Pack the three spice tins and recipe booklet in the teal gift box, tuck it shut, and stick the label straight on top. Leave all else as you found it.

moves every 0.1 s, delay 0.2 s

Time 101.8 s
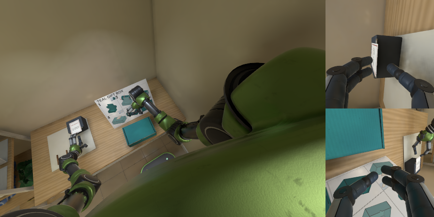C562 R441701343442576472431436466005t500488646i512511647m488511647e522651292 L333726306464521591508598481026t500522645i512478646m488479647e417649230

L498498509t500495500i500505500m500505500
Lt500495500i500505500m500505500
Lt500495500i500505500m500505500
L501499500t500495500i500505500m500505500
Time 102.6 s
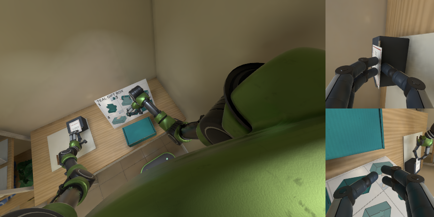C562 R441701343442576472431436466005t500488646i512511647m488511647e523651292 L330726313464521591508598481002t500510645i512490647m488491647e411646234

R502500499 L502496498t500496498i500503498m500504498
R504501497 L503490497t500493496i500506497m500507497
R506502495 L505484494t500491495i500507497m500508497
R507502493 L507478490
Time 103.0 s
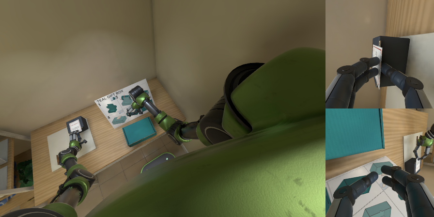C562 R441701343442576472431436466005t500488646i512511647m488511647e523651292 L330726313464521591508598481000t500508646i512492647m488492647e411646234

R508502492 L511473485
R508502492 L512469482t500493497i500507497
R507503493 L516467481
R506504494 L522465480499500500500
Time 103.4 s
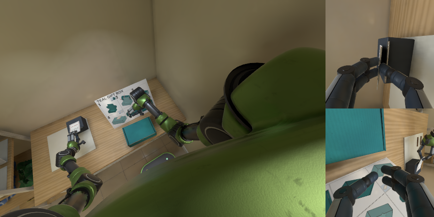C562 R443702341442576472431436466005t500488646i512511647m488511647e524651290 L332719310464521591508598480000t500506644i512493646m488493646e419649229

R506504494 L534467483497501500500
R507504494 L550473488497501499500
R507503493 L563482492497502499500
R507503493 L570487494498502499500
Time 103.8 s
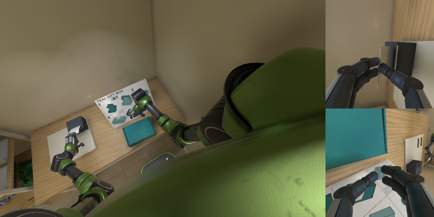C562 R444704339442577472431436466005t500488646i512511647m488511647e526652288 L340708304464524590509597478000t500506644i512493646m488493646e432653223

R507503493 L572491494498502499500
R507503494 L572492494498501499500
R506503494 L571493494498501499500
R506503494 L571493494
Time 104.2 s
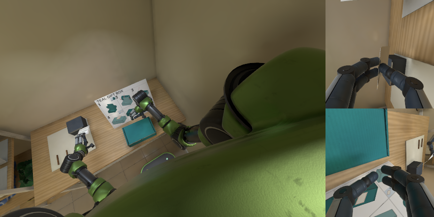C562 R446705337442576472431436466005t500488646i512511647m488511647e528653286 L362704302466527590510596474000t500506644i512493646m488493646e450655214

R506503494 L571494494499502500500
R506503493 L571494494
R506503493 L571494495499502499500
R506503493 L571495496
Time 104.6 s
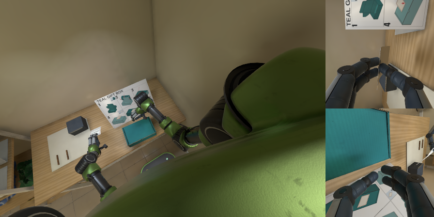C562 R448706335442576472431436466005t500488646i512511647m488511647e529653285 L385702300466530589510595472000t500506644i512493646m488493646e465652201

R506503494 L571495498499502499500
R506503494 L571496499
R505502495 L571497501500502499500
R503501496 L571498502500502499500
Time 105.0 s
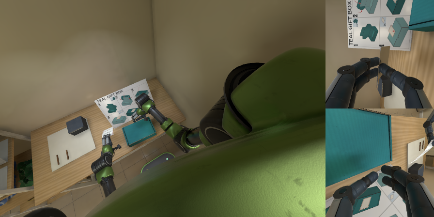C562 R449707333442576472431435466005t500488646i512511647m488511647e531654283 L409701299468532589511595470000t500506644i512493646m488493646e467647184

L571499506500502499500
L570501509499502499500
L569504515
L568508520499502498500
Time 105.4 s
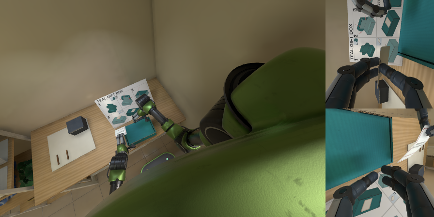C562 R450708333442576472431436466005t500488646i512511647m488511647e532654282 L429701300469532589511595469000t500506644i512493646m488493646e450644173

L563513525500503498500
L554519528499503498500m500507497
L539523525499503498500
L523525515498502498500
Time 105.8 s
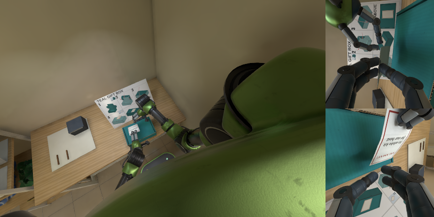C562 R450708332442577472431436466005t500488646i512511647m488511647e533654282 L453704308472533590512594469000t500506644i512493646m488493646e435648183

L511524505497502498500
L505522497495501497500
L503519494492501496500
L503516494489500494500
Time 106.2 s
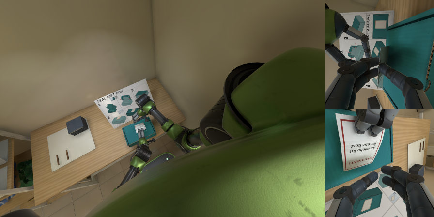C562 R450708332442576472431435466005t500488646i512511647m488511647e532654282 L461711312474535590512594467000t500506644i512493646m488493646e436652194

L503512495490500495500
L502507497493500497500
hold
hold
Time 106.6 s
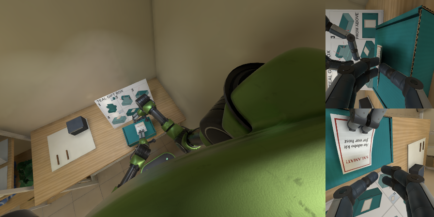C562 R450708332442576472431436466005t500488646i512511647m488511647e532654282 L462717311476545586517589458000t500506644i512493646m488493646e438652195

hold
hold
R502515495 L500499502500499500500
R504530491 L499499504500498500500
R505539490
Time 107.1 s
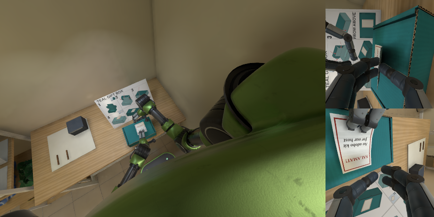C562 R450708332442576472431436466005t500488646i512511647m488511647e532654282 L462718311477548585518588455000t500506644i512493646m488493646e438652195

R505536492 L500500502500498500500
R503527495
R502519497
R501514499 L500499499
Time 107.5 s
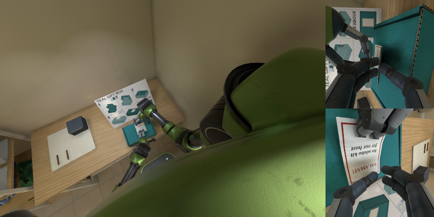C562 R451718330442576471431435466005t500488646i512511647m488511647e533654281 L462718312475548584519587455000t500506644i512493646m488493646e439653197

R501512499t500499500
R500510499t500496501
Rt500492503
Rt500489505
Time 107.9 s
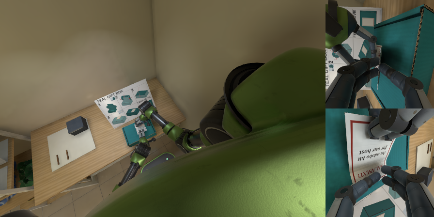C562 R452723330442576472432435466000t500494643i512511647m488511647e533654281 L461718312475548584519587455000t500506644i512493646m488493646e439653197

Rt500487506 Lt500494498m500508497
Rt500485507
Rt500483507
R499505498t500482507 L500499500496500498500t500496499i500503499m500504498
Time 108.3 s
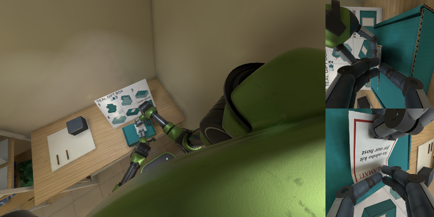C562 R452724330442576472431436466000t500496641i512511647m488511647e533654281 L461718312475548584519587455000t500507645i512493646m488494646e439653197

Rt500481507 L499498502490500495500t500500499i500499500m500499500
Rt500479507 L499498503483500491500t500501500i500498500m500498500
Rt500478507 L499501503479500489500t500503500i500497500m500497500
Rt500476507 L499504502478500489500t500504500i500496500m500496500
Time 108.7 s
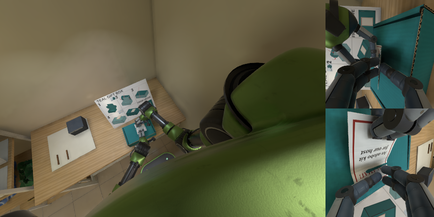C562 R451724330442576472432435466000t500495643i512511647m488511647e533654281 L461718313476552582521585452000t500507645i512492646m488493647e439653198

Rt500475507 L500505501478500489500t500507500i500495500m500493500
Rt500474508 L501506500479500490500t500508500
Rt500473508 L502505498481500490500t500508500i500497500
Rt500472508 L503505496485501493500
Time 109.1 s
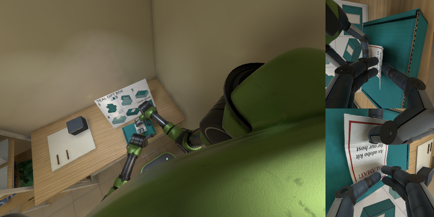C562 R451723330442576472432435466000t500494643i512511647m488511647e533654282 L461719313483572567530569434005t500511645i512489646m488489647e444654205

Rt500472507 L504503492t500504501
Rt500471507 L506502488495500498500t500504501i500499500
Rt500470507 L507501484
Rt500468507 L509500481t500504501
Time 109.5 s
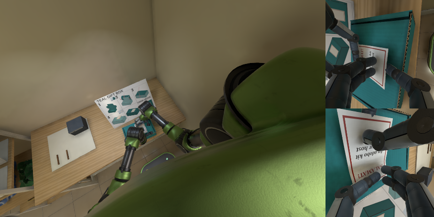C562 R451723330442576472432435466001t500493644i512511647m488511647e533654281 L462721312490584554535553423013t500516645i512486646m488485647e446655211

Rt500468507 L508498483t500499500
Rt500467507 L506498487t500497500
Rt500467507 L504499492
hold
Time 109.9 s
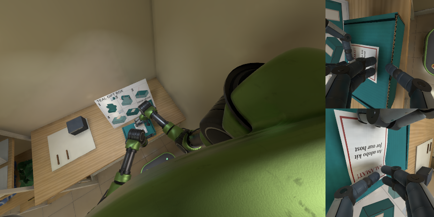C562 R451723331441576472432435466002t500491644i512511647m488511647e533654282 L464721307491585552536551422016t500519646i512485646m488485647e445655209

Rt500467506
Rt500466506
hold
Rt500465506
hold
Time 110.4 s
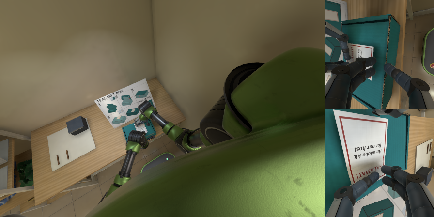C562 R451723331441576472432435466003t500491645i512511647m488511647e533654282 L465721305491585552536551422014t500516646i512485646m488485647e444655207

L499501502
Rt500465506
hold
hold
R502501499 L489499497505505502500
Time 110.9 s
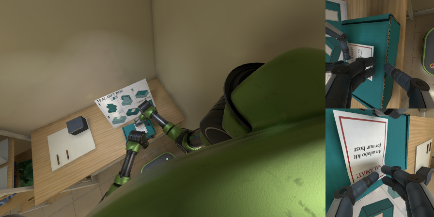C562 R451723331441576472432435466003t500490645i512511647m488511647e533654282 L465721305491585552536551422014t500516646i512485646m488485647e445655207

R502494499500499498500 L478497492510511504500
R504493500504495494500 L469495487514515506500
R505497501508491489500 L467493486516516507500
R506501502511487486500t500476503 L467493485516516508500
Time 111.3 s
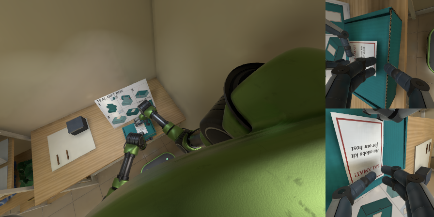C562 R451721330442576472432435466009t500485647i512511647m488511647e533654281 L462721304492583556532555423014t500516646i512485646m488485647e444654203

R506504502513486484500t500481502 L467494485516516508500
R506505503514485484500t500484502 L466494486516517508500
R505506503514486484500t500487501 L466496489515516508500
R505506504514486484500t500490501 L467502498512512506500
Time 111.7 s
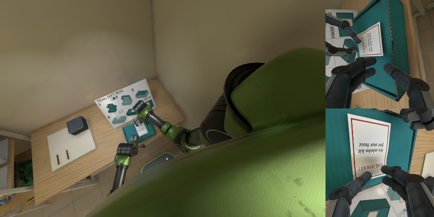C562 R452720331458587475429451449018t500476649i512511647m488511647e531654282 L450718299499569572511572431014t500516646i512485646m488485647e446651189

R505505504514486484500t500493501 L471509507508507504500
R505505504514485484500t500495501 L480516509504503502500
R505504503513485484500t500498501 L490519506
R505504503513485484500t500501500 L497514502
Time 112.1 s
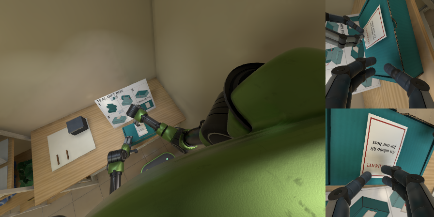C562 R454720332475595483432470433018t500476649i512511647m488511647e527653283 L441718298505560580498580440014t500516646i512485646m488485647e454649183

R505504502513486485500t500503500 L500507501500500501500
R503506501510490489500t500504499 L500505500t500504501
R503509499t500506499 Lt500506502
R506509489t500506498 Lt500507502
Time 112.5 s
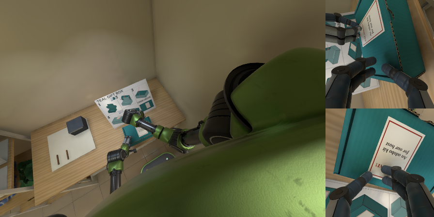C562 R456722333497600497442496419015t500478648i512511647m488511647e524653282 L438722300505559580496580441009t500511644i512485646m488485647e454649185

R512508477t500507498 Lt500508502
R518508465t500507498 Lt500509502
R520507460t500506499 Lt500510503
R521506458t500504499 Lt500511503
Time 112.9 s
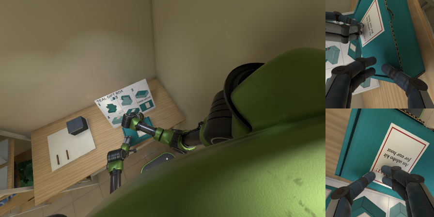C562 R457723330500600501444501417009t500485646i512511647m488511647e524653281 L438722300505560580496580440009t500511644i512485646m488485647e454650185

R519505460 Lt500511503
R508505467t500501500 Lt500512503
R495504476t500500501
R484504483t500499501m500502501 Lt500512503
